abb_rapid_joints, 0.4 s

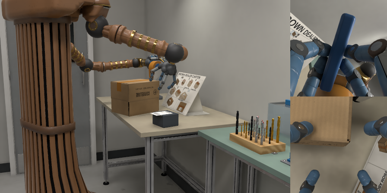R joints 61 71 -90 102 97 -74 85, 665 -200 210, -1 54 -84, 68 -61 -40, 120, tips 0 -70 179, 69 0 179, -1 70 179, -69 0 179. L joints 25 53 -62 65 134 -50 127, 873 -78 347, 21 -98 4, 51 15 85, 23, tips 0 22 177, 26 -2 178, 16 -21 175, -12 1 173. Torso joints 463. Base. Camera -988 -1643 467, 71 68 -16, 69 -72 0
T_ROB_R: MoveAbsJ [60.6,71.1,-89.7,102.0,96.9,-73.6,84.7], vmax, fine, tool0;
T_ROB_R: g_MoveTo 119.9;
T_ROB_R: Set_thumb [0.0,-69.9,179.0];
T_ROB_R: Set_index [69.3,0.1,178.9];
T_ROB_R: Set_middle [-0.5,69.6,178.8];
T_ROB_R: Set_ring [-69.4,0.0,178.8];
T_ROB_L: MoveAbsJ [25.5,53.2,-61.6,65.4,133.8,-49.9,126.5], vmax, fine, tool0;
T_ROB_L: g_MoveTo 23.2;
T_ROB_L: Set_thumb [0.0,21.8,176.7];
T_ROB_L: Set_index [26.3,-2.3,177.9];
T_ROB_L: Set_middle [16.3,-21.0,175.4];
T_ROB_L: Set_ring [-12.3,1.2,172.6];
Set_torso [462.7];
Set_base [0.0,0.0,0.0];

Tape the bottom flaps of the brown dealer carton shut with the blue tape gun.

T_ROB_R: MoveAbsJ [60.7,71.6,-91.0,103.6,93.9,-72.7,85.9], vmax, fine, tool0;
T_ROB_R: g_MoveTo 105.0;
T_ROB_R: Set_thumb [0.0,-61.2,178.9];
T_ROB_R: Set_index [69.0,0.4,178.8];
T_ROB_R: Set_middle [-0.5,70.0,178.8];
T_ROB_R: Set_ring [-69.4,-0.5,179.2];
T_ROB_L: MoveAbsJ [25.8,53.5,-62.1,65.8,133.8,-49.9,128.3], vmax, fine, tool0;
T_ROB_L: g_MoveTo 8.4;
T_ROB_L: Set_thumb [0.0,5.8,167.7];
T_ROB_L: Set_index [-1.7,-0.3,161.9];
T_ROB_L: Set_middle [0.3,2.0,162.4];
T_ROB_L: Set_ring [0.7,0.2,163.6];
Set_base [-0.2,0.0,0.0];
